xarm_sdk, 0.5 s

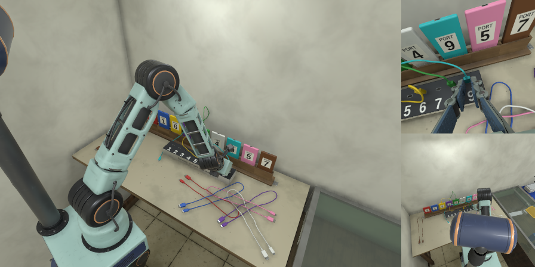R 576 -40 69, 64 15 -75, 23 -97 0, 15. Base. Camera -60 -457 865, 57 53 -62, 70 -72 3
arm.set_servo_cartesian([575.7, -40.2, 69.2, 179.9, -41.1, 13.1])
arm.set_gripper_position(91)
base.move(0.0, 0.0, 0.0)

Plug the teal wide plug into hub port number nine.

arm.set_servo_cartesian([575.8, -40.2, 69.3, 179.9, -40.8, 13.1])
arm.set_gripper_position(184)
